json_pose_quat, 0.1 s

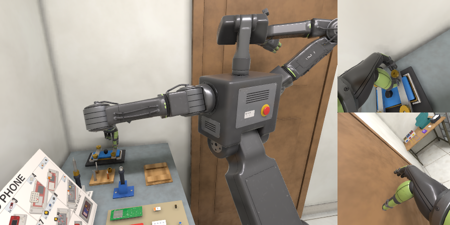R 216 -383 586, 82 -55 -14, -57 -80 -20, 96, tips 15 -12 123, 21 106 124, 4 106 125, -13 107 122, -28 104 102. L 507 403 60, -1 1 -100, -96 26 1, 32, tips 15 -23 124, 24 -70 125, 7 -70 125, -10 -40 63, -22 -40 58. Base. Camera -529 609 578, 84 -45 -32, -48 -88 -2
{"right": {"position": [0.216, -0.383, 0.586], "rotation": [0.126, 0.697, -0.294, 0.642], "gripper": 0.096, "thumb": [0.015, -0.012, 0.123], "index": [0.021, 0.106, 0.124], "middle": [0.004, 0.106, 0.125], "ring": [-0.013, 0.107, 0.122], "little": [-0.028, 0.104, 0.102]}, "left": {"position": [0.507, 0.403, 0.060], "rotation": [0.001, -0.607, 0.795, 0.007], "gripper": 0.032, "thumb": [0.015, -0.023, 0.124], "index": [0.024, -0.070, 0.125], "middle": [0.007, -0.070, 0.125], "ring": [-0.010, -0.040, 0.063], "little": [-0.022, -0.040, 0.058]}, "base": [0.000, 0.000, 0.000]}

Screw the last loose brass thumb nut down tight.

{"right": {"rotation": [0.125, 0.697, -0.294, 0.641]}, "left": {"rotation": [0.000, -0.709, 0.705, 0.007], "gripper": 0.033, "thumb": [0.015, -0.022, 0.125], "middle": [0.007, -0.070, 0.126], "ring": [-0.010, -0.040, 0.065], "little": [-0.022, -0.040, 0.059]}}
